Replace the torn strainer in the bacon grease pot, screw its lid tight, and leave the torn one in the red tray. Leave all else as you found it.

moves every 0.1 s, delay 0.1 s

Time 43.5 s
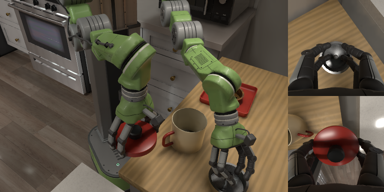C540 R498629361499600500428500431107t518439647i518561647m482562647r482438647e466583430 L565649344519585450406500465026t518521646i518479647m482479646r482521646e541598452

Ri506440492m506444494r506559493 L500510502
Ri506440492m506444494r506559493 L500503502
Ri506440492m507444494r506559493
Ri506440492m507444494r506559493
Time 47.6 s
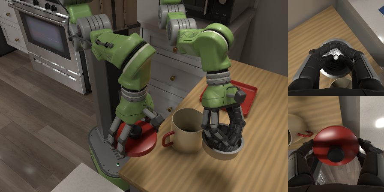C540 R498629361499600500428500431107t518438647i518561647m482562647r482438647e466583430 L556624358516584449405500470000t518507646i518494647m482486646r482514646e537599463

Ri507440492m507444494r507559493 L475501543501503500500t500497499i500505498
Ri507440492m507444494r507559493 L476504541501503500500
Ri507440492m507444494r507559493 L478504537501502500500
Ri507440492m507444494r507559493 L484504528501502500500e494507522
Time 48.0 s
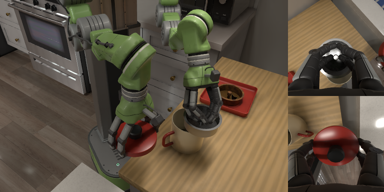C540 R498629361499600500428500431107t518438647i518561647m482562647r482438647e466583429 L546624376514584448403500474000t518507646i518495646m482486646r482514646e533608477

Ri507440492m507444494r507559493 L489503518e497503514
Ri506440492m507444494r507559493 L495502509i500504498e499501505
Ri506440492m507444494r507559493 Le500500500
Ri506440492m507444494r506559493 L500500502
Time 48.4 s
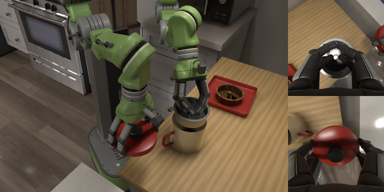C540 R498629362499600500428500431107t518438647i518561647m482562647r482438647e466583429 L541625385513584448403500476000t518507646i518495647m482486646r482514646e531610485

Ri506440492m507444494r506559493 L500499502
Ri506440492m507444494r506559493 L500500502
Ri506440492m507444494r506559493 L499506501t500498498
Ri506440492m507444494r506559493 L499513501
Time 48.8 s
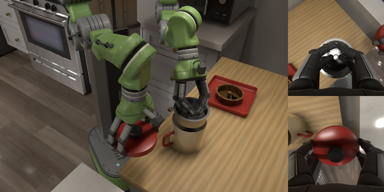C540 R498629361499600500428500431107t518438647i518561647m482562647r482438647e466583430 L541625385513585448403500476000t518507646i518494646m482486646r482514646e531610485

Ri506440492m507444494r506559493 L500519500
Ri506440492m507444494r506559493 L500520500
Ri506440492m507444494r506559493 L500517500t500497499
Ri506440492m507444494r506559493 L500512501
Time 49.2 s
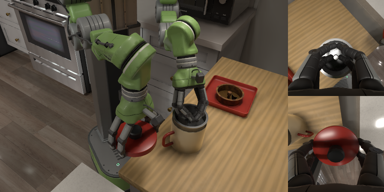C540 R498629361499600500428500431107t518438647i518561647m482562647r482438647e466583430 L541633384513585449403500476000t518508646i518495646m482486646r482514646e531614486

Ri506440492m506444494r506559493 L500507501
Ri506440492m506444494r506559493
Ri506440492m506444494r506559493
Ri506440492m506444494r506559493
